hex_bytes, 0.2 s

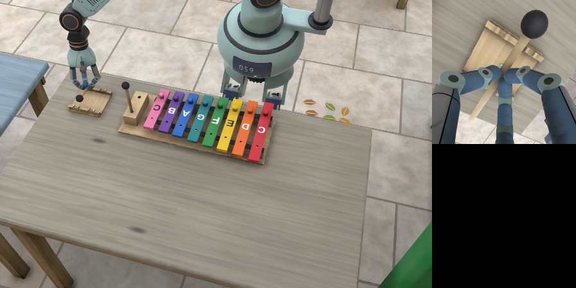R -446 1155 1115, -2 97 -24, -97 3 22, 4, tips 0 -13 145, 6 5 144, -6 5 144. Base. Camera 1235, 0 80 60, 100 0 0

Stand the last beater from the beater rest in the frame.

7FF67F72B886AB178EFFF800800800800800800800800800800800800
